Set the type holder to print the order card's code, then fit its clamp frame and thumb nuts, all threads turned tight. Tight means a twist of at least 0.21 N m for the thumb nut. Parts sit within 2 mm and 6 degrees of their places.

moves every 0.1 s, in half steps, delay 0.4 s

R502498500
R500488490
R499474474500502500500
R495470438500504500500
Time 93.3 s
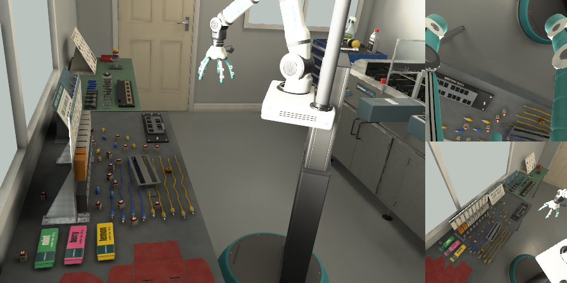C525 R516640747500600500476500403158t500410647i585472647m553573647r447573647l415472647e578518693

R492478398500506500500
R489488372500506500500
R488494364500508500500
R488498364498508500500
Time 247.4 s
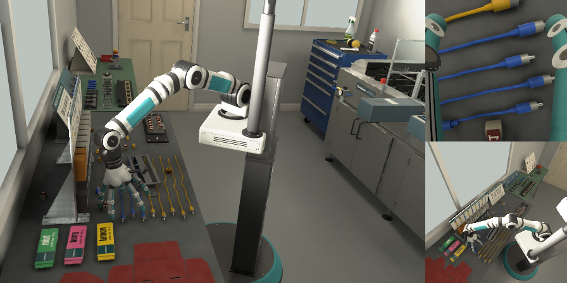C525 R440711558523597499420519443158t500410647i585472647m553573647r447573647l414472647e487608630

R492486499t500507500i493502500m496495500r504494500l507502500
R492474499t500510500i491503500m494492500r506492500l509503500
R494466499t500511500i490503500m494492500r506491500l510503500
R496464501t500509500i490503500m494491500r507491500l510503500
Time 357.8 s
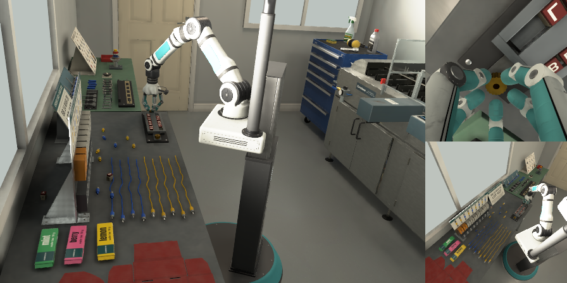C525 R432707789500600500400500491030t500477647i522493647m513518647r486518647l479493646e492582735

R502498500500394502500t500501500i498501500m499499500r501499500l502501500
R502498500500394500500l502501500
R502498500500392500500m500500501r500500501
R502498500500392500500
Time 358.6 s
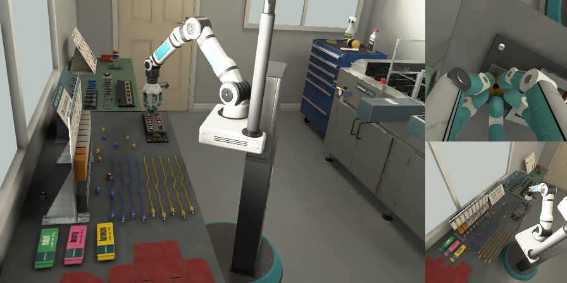C525 R432707788500600499484500401019t500483647i516495647m510514647r490514647l484495647e492582735

R502514500500514500500
R502510500500564500500l499499500
R504510499500594500500i500499500
R504510499500604498500
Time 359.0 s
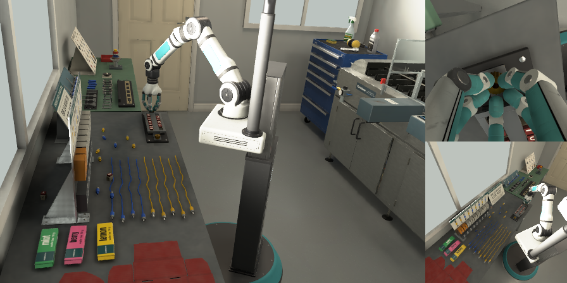C525 R432707788500600500549500413018t500483647i516495647m510514647r490514647l484495647e492582735

R502510500500608498500t500499500l499498501
R502510500500608500500l499497501
R504508499500606500500r499499500
R504508499500606500500
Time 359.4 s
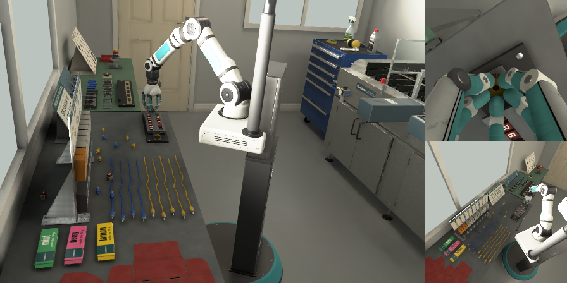C525 R432708788500600500522500402018t500483647i516495647m510514647r491514647l484496646e492582735

R504510499500608500500m499501500
R504508499500608500500l498497502
R504508499498606500500l498496502
R504510499498606500500
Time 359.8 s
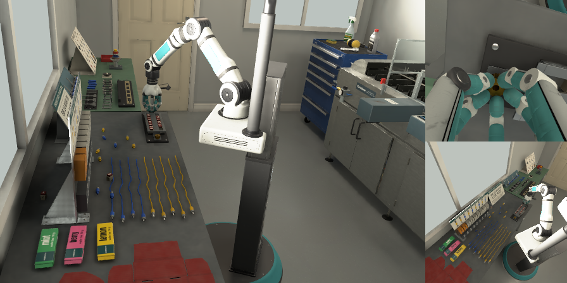C525 R432708788500600500455500411018t500483647i516495647m511513647r491514647l484496646e492582735

R504510499500608498500m499501500
R504510499500608498500r499500499
R504510499498606500500
R506510499498606500500i500501500
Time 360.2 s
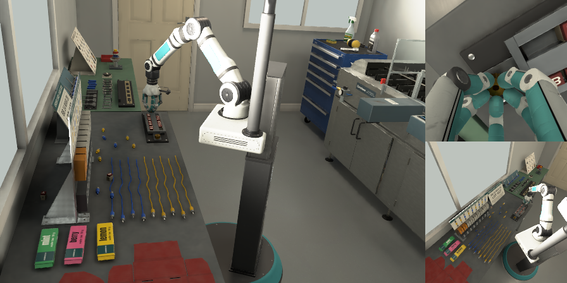C525 R432708788499600500403499477018t500483647i516494647m510513647r490514647l484495646e492582735

R506510497500608500500
R504510497500608500500r500500501l497496503
R504510497500606500500
R504510497498606500500
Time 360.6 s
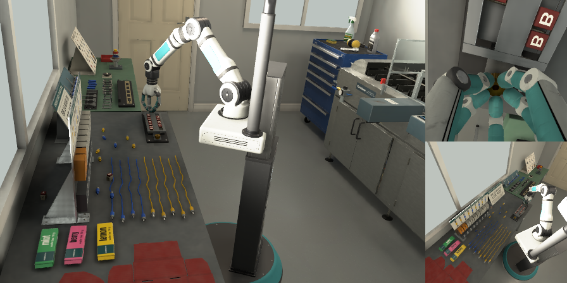C525 R432708789500600500415500552018t500483647i516494647m510514646r490513646l484495646e492583735

R504510497498606500500r501500500
R504510497500608500500l496495503
R504510497500608500500t500501500
R502510498500606500500
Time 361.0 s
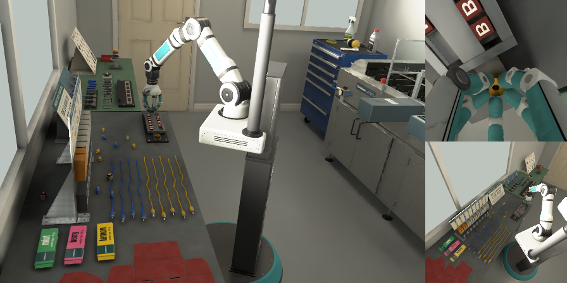C525 R432708789500600501476499597019t500483647i516495647m510514647r489514646l485495646e492583735

R502510498500606500500
R502510498500608500500
R502510500500608500500m500499500l495494503
R502510500500606500500m501499500
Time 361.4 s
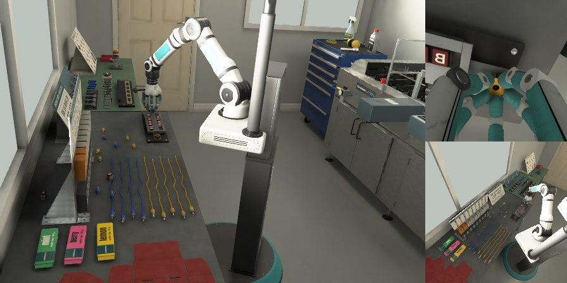C525 R432708789500600500543500590019t500483647i516495647m510514647r490514647l485495646e492583735

R504510497500606500500
R502510498502606500500t500499500
R502504500502580500500
R502494500500538500500
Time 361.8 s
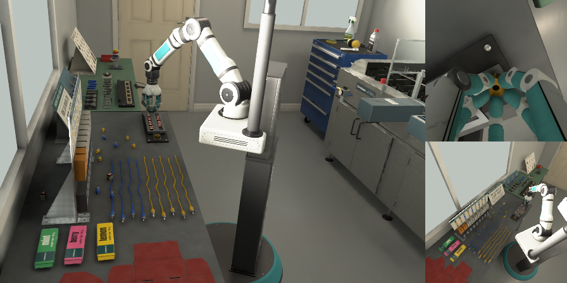C525 R432708789500600500594500534018t500483647i516495647m509515647r490514647l485496646e492583735

R502490500500484500500l496496502
R502492500500434500500l501502499
R504496497500406500500l503504498
R504498497500398500500
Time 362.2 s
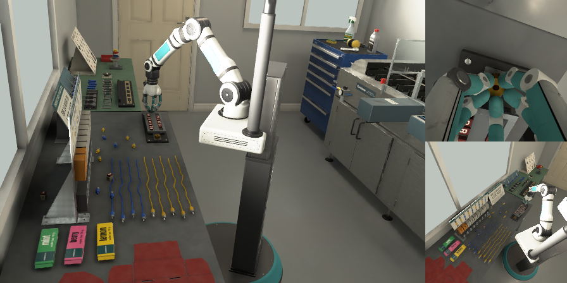C525 R432708788500600500592500461018t500483647i516495647m510514647r490514647l484495646e492583735

R502498500500396500500l503503498
R502498500500396500500
R502498500500396500500
R502498500500396500500
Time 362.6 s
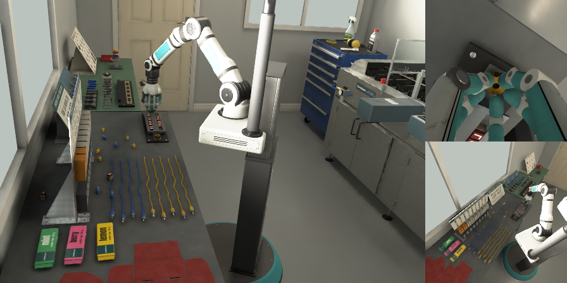C525 R432707788500600500600500493019t500483647i516495647m510514647r490514647l481492648e492582735

R502498500500396500500
R502498500500396500500
R502498500500396500500
R502500500498396500500
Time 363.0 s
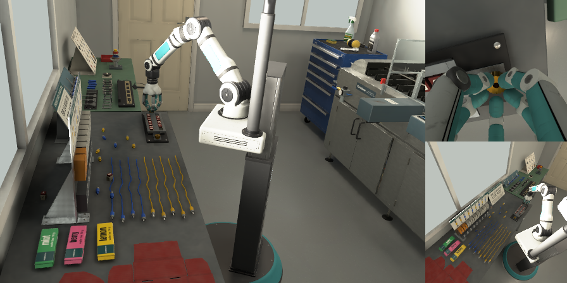C525 R432707788500600500582500557019t500483647i516495647m510514647r490514647l484494647e492582735

R502500498498396500500
R502498498500396500500
R502498500500396500500
R502498500500396500500
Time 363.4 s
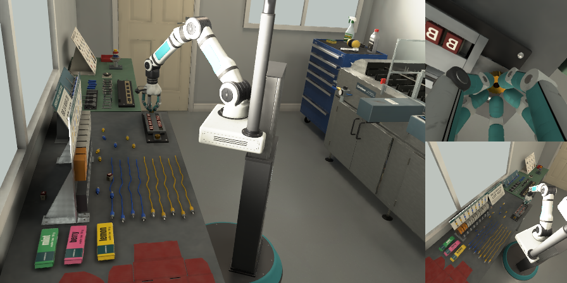C525 R432707789500600501518499598019t500483647i516495647m510514647r490514647l484495646e492582735

R502498500500396500500
R500498500500396500500
R500498500500396500500
R502498498500396500500
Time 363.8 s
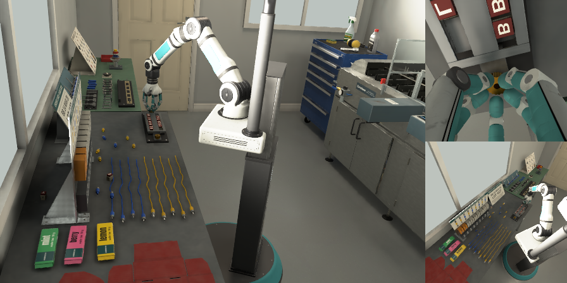C525 R432707788500600500436500577019t500483647i516495647m510514647r490514647l484495646e492582735

R502498498500396500500
R502498500500396500500
R502498500500396500500
R502500500500396500500
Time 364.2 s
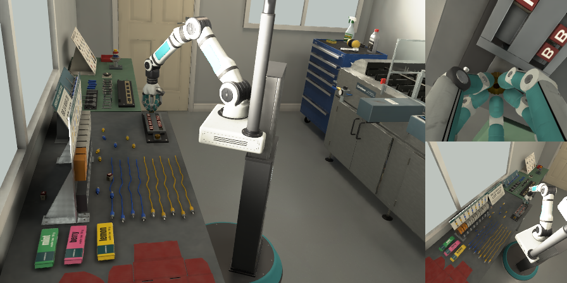C525 R432707789500600500400500510019t500483647i516495647m510514647r490514647l484495646e492582735

R502500500500396500500
R502498500500396500500
R502498500500396500500
R502498498500396500500
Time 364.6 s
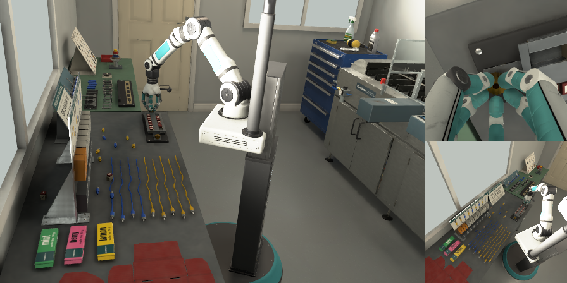C525 R432707788500600500422500437019t500483647i516495647m510514647r490514647l484495646e492582735

R502498498500396500500
R502498500500396500500
R502498500498426500500
R502498500498468500500
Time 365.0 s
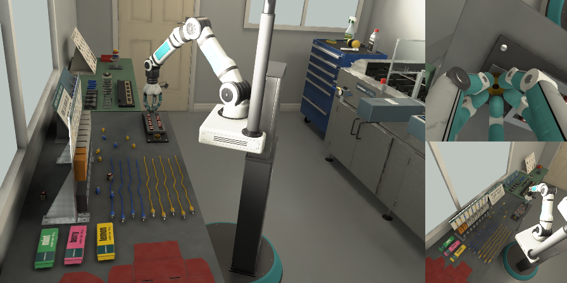C525 R432707789500600500479500402019t500483647i516495647m510514647r490514647l484495646e492582735

hold
hold
R502508500
R502516500500508502500
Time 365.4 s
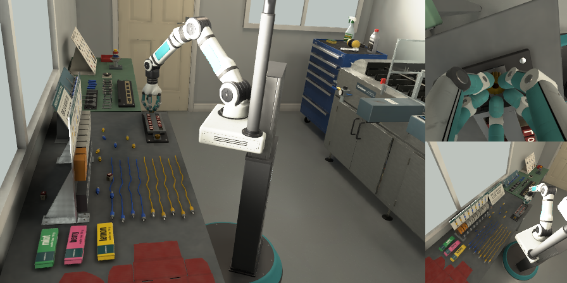C525 R432707788501600500555499417019t500483647i516495647m510514647r490514647l484495646e492582735

R502512500500544500500
R502508500500582500500i500499500m499500500l500499501
R502508500500602500500r499499500l500499501
R504508499500606500500
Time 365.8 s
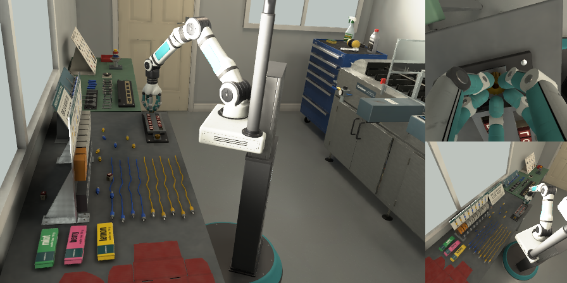C525 R432708788500600499558499418019t500483647i516495647m510514647r490514647l484495646e492582735

R504508499500606498500t500501500
R504508499500606498500r498499500
R504510499500606498500m498500500l499498501
R504510499500606500500i499499500l499498502
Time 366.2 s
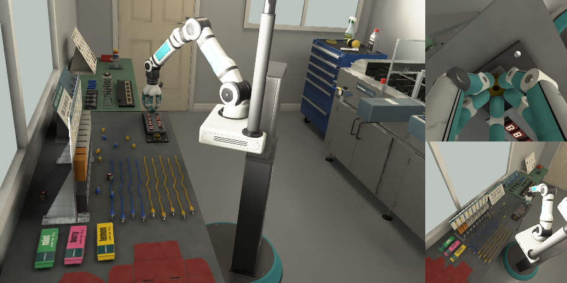C525 R432709788499600500511500401019t500483646i517495647m511514647r491514646l484496646e492583735

R504508499500606500500
R504508499500606498500t500499500l499497502
R504510499498606498500
R504510497498606500500m497500499
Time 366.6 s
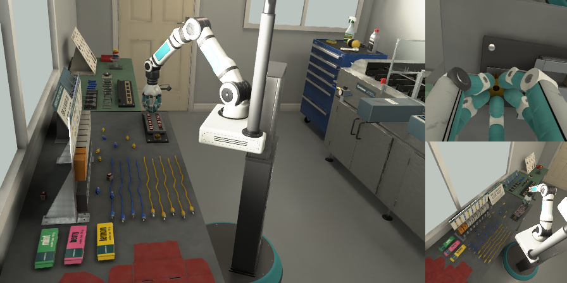C525 R432709789500600500438500421018t500483646i517495647m511514647r490514646l484496646e492583735

R504510497500606500500r501500500l498497502
R504510497500606500500l498496502
R504510497498606500500
R504510497498606500500l497496502
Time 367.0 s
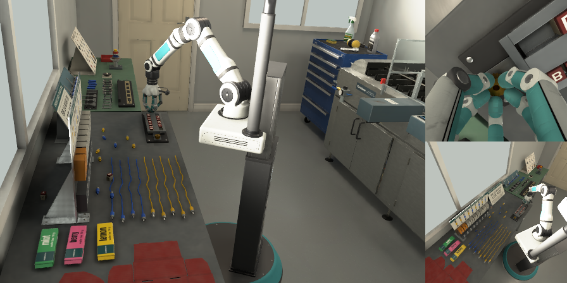C525 R432709789500600500401500488019t500483646i517495647m511514647r489513646l485496646e492583735

R504510497498606500500
R504510497498606500500t500501501
R504510497500606500500l497496502
R504510497500606500500
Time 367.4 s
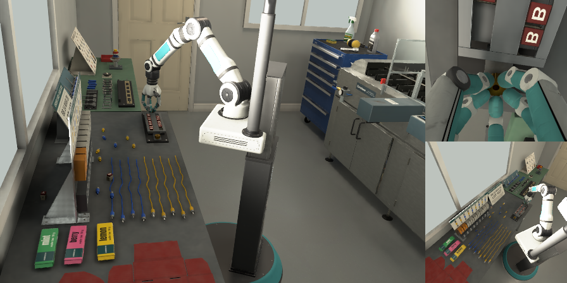C525 R432709789500600501415499553018t500483646i517494647m509514646r490514646l485496646e492583735

R504510497498606500500i498501499m500499500
R504510497498606500500l497495502
R502510498500606500500t500500499m501500500
R502510498500606500500
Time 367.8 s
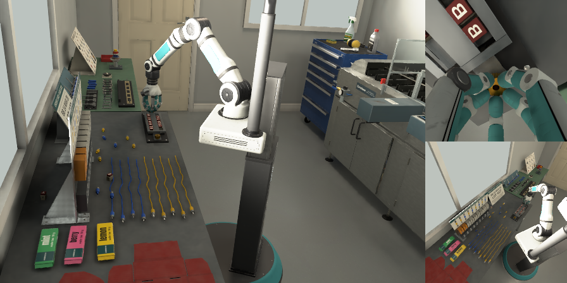C525 R432709789500600501487499599018t500483647i517494647m509514646r490513646l484495646e492583735

R502510498500606500500l497495503
R502510498500606500500m502499501
R502510498500606500500r500501500
R502510500500606500500l496494503
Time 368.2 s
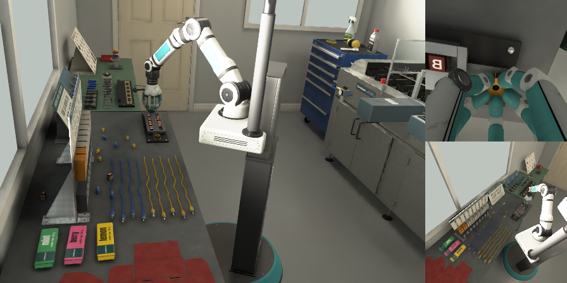C525 R432709789500600500560500580017t500483647i516494647m509514646r490513646l484495646e492583735

R502510500500606500500i498501500
R502508500500596500500m502499500
R502500500502558500500
R502492500502510498500m503499500
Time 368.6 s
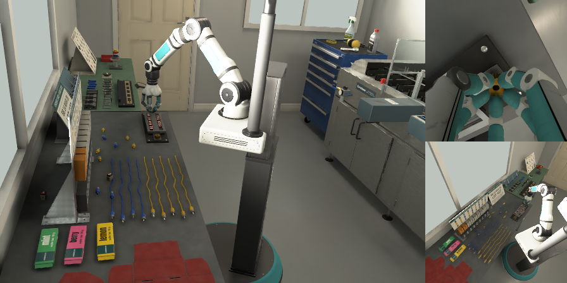C525 R432709788500600500597500524018t500483646i516495647m509514646r490514646l484496646e492583735

R502492498500456500500m501500500
R502492498500416500500i500500499m500501500r500499500l501502499
R504496499500400500500i501500500m499501500l503504498
R502498500500396500500l503504498
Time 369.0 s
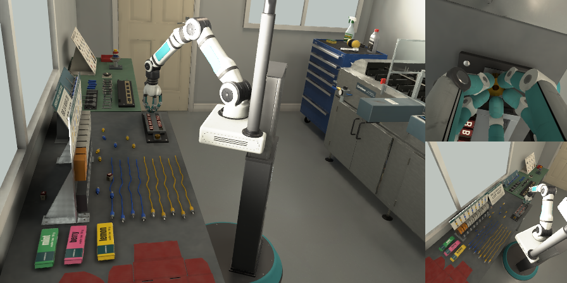C525 R432709789500600500588500453018t500483646i516495647m510513647r490514646l483494647e492583735

R502498500500396500500
R502498500500396500500
R502498500500396500500
R502500500500396500500
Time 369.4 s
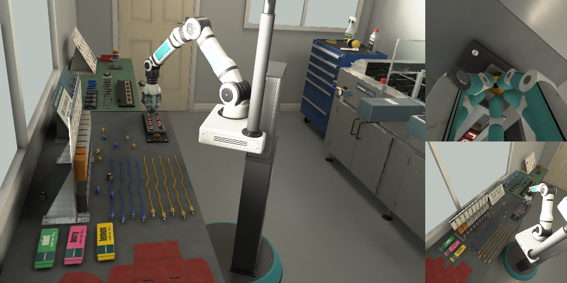C525 R432708788500600500600500493018t500483646i515495646m511513647r490514646l481491648e492582735

R502500498500396500500l500501500
R502498498498396500500
R502498500498396500500
R502498500500396500500
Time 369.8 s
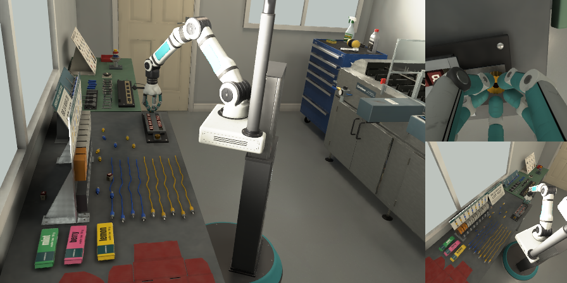C525 R432708789500600500576499565018t500483646i515495646m510514647r490513646l483494647e492582735

R502498500500396500500
R502498500500396500500
R502500500500396500500
R502498500500396500500
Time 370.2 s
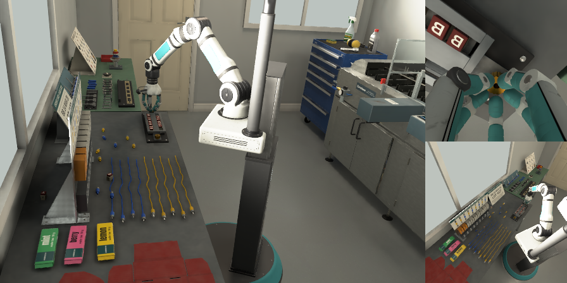C525 R432708788500600500499500600018t500483646i515495646m510514647r490513646l483495647e492582735

R502498500500396500500
R502498500500396500500
R502498498500396500500
R502498498500396500500
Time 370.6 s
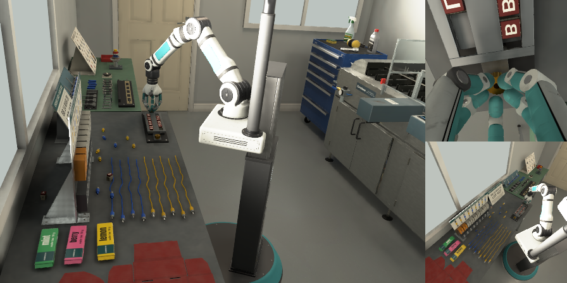C525 R432708788500600500429500570018t500483646i515495646m510514647r490513646l483495647e492582735

R500498500500396500500
R502498500500396500500
R502498500500396500500
R502498500500396500500
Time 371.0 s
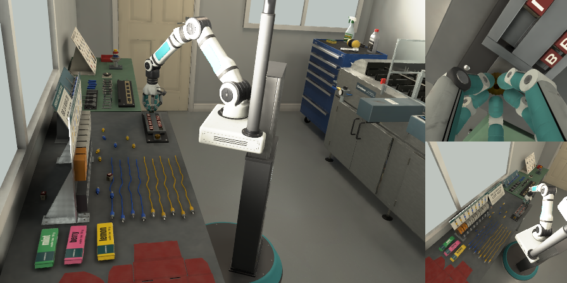C525 R432708788500600500400500500018t500483646i515495646m510514647r490513646l483495647e492582735

R502500500500396500500
R502500498500396500500
R502498498500396500500
R502498500500396500500
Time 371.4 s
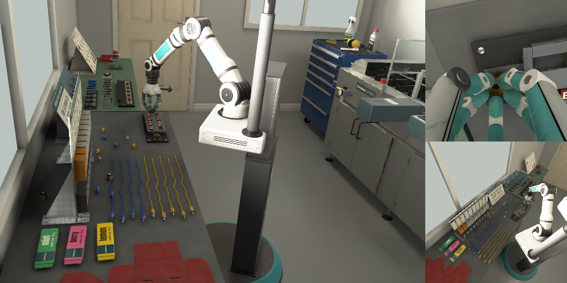C525 R432708788500600500429500430018t500483646i515495646m510514647r490513646l483495647e492582735

R502498500500396500500
R502498500500408500500
R502498500500446500500
hold
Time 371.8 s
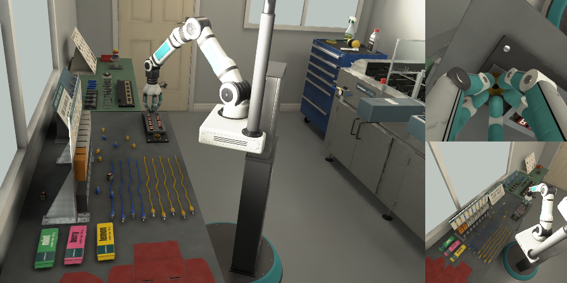C525 R432708788500600500499500400018t500483646i515495646m510514647r490513646l483495647e492582735

hold
R502508500
R502516498500508502500
R502512498500544502500
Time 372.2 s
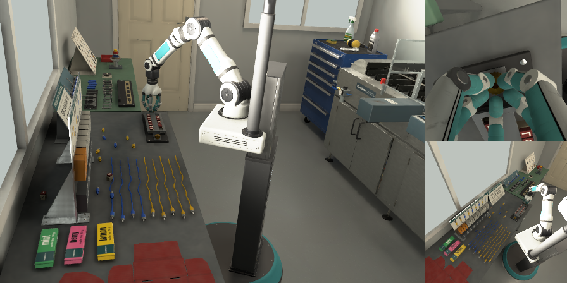C525 R432708788501600500557500418018t500483646i515495646m510514647r490513646l483495647e492582735

R502510500498582500500i501499500
R502510500498602498500
R502510500500606498500m499500500
R504510499500606500500l499498501
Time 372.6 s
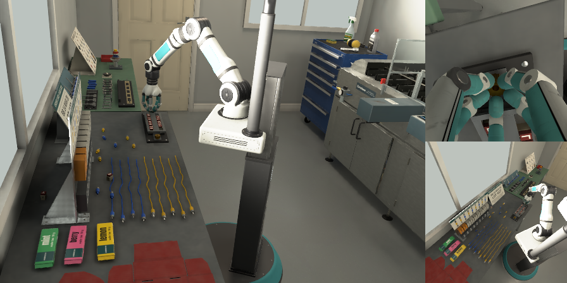C525 R432709789500600500556500417018t500483646i516495647m510514647r491514646l484496646e492582735

R504510499500606500500r498500501
R504510499500606498500t500499501
R504510499500606498500l499497501
R504510499500606500500i501500501m498501500
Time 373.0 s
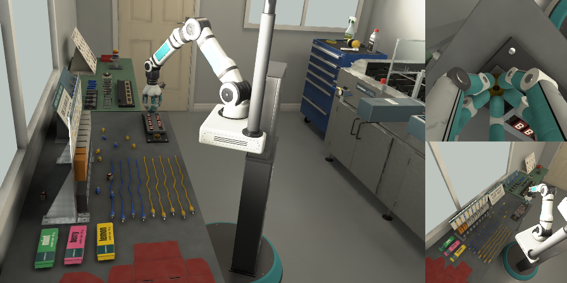C525 R432709789500600500502500400018t500483646i516495646m511514647r491514646l484496646e492583735

R504510499500606500500r497500501
R504510499498606500500l498497502
R504510499498606500500
R504510499500606498500
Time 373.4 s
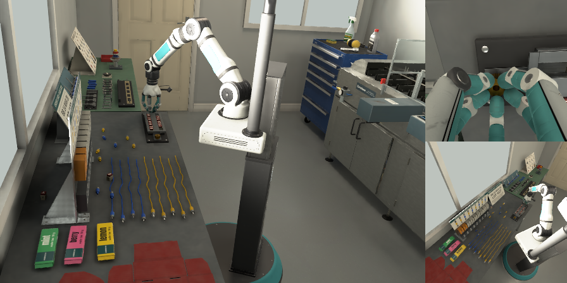C525 R432709788500600500424500435018t500483647i516495646m511513647r491514646l484496646e492583735

R504510499500606498500m498500500
R504510499500606500500
R504510499498606500500t500500499
R504510497498606500500i501500501r501500500
